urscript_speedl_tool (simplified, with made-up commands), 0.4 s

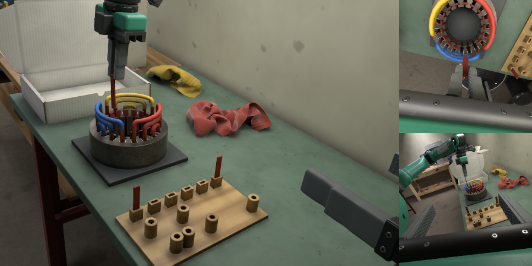R 159 179 272, -51 7 86, 86 12 50, 110. L -141 283 736, -7 100 -7, 67 -1 -74, 11. Camera 496, 4 48 87, 100 -9 0

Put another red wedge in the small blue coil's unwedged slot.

right: speedl(in_tool([0.000, 0.000, 0.000, 0.00, 0.00, 0.00]), a=5)
right: rq_move(0)
left: speedl(in_tool([0.002, -0.026, 0.109, -0.02, -0.02, -0.22]), a=5)
left: rq_move(255)
